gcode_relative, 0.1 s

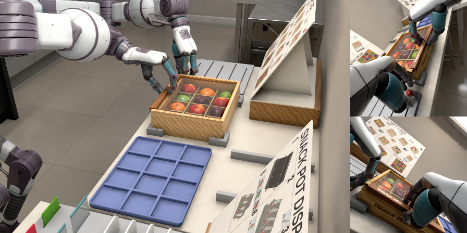R 761 136 885, 41 -4 -91, 91 -1 42, 15, tips 22 38 153, 35 73 155, 10 74 155. L 764 323 856, 0 0 -100, -70 71 0, 23, tips 21 -36 153, 34 -80 155, 9 -80 154. Base. Camera 1154 -966 1459, -27 82 -50, 95 31 -1

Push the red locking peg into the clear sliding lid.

T1 G91 G1 X3.6 Y0.3 Z-0.1 A0.0 B0.0 C0.0 S0.4
T2 G91 G1 X0.0 Y0.0 Z0.0 A0.0 B0.0 C0.0 S23.1
